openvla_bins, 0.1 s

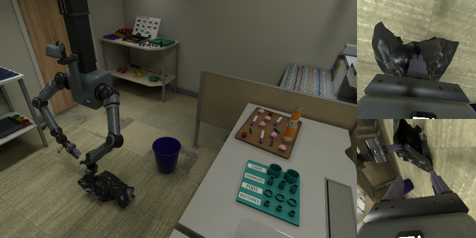R -889 326 1884, 70 71 2, -54 52 66, 70. L -726 479 1782, -22 76 61, 45 -48 75, 2. Base. Camera 1581, 4 -83 -56

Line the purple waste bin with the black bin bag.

128 128 128 128 128 128 189 128 127 128 128 128 128 0 128 128 128
